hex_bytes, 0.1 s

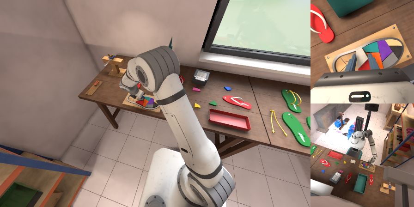R -106 633 542, 25 90 34, 81 0 -58, 36. Base. Camera 685, 0 80 60, 100 0 0

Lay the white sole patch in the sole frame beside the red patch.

7F580B81B800800800B3E800800800
